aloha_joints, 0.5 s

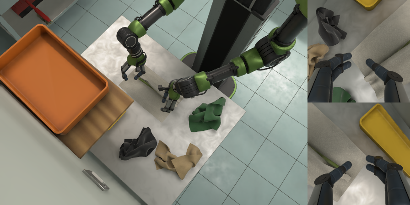R joints 10 -13 93 27 -87 19, 429 -209 896, 52 6 -85, 66 -66 35, 33, tips 0 -25 145, 12 25 146, -12 25 146. L joints -29 -8 88 27 -70 54, 429 8 896, 52 -6 -85, -66 -66 -35, 33, tips 0 26 146, 12 -25 146, -12 -25 147. Torso joints 842. Base. Camera 729 210 2141, -21 -19 -96, -66 75 0
[-0.499, -0.136, 1.536, 0.475, -1.218, 0.936, 0.26, 0.000, 0.026, 0.146, 0.012, -0.025, 0.146, -0.012, -0.025, 0.147, 0.174, -0.225, 1.618, 0.479, -1.524, 0.335, 0.26, 0.000, -0.025, 0.145, 0.012, 0.025, 0.146, -0.012, 0.025, 0.146, 0.842, 0.000, 0.000, 0.000]

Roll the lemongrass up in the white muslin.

[-0.437, -0.030, 1.435, 0.564, -1.236, 1.249, 0.26, 0.000, 0.026, 0.146, 0.012, -0.025, 0.146, -0.012, -0.025, 0.147, 0.158, -0.112, 1.523, 0.549, -1.556, 0.753, 0.26, 0.000, -0.026, 0.145, 0.012, 0.025, 0.146, -0.012, 0.025, 0.146, 0.842, 0.000, 0.000, 0.000]
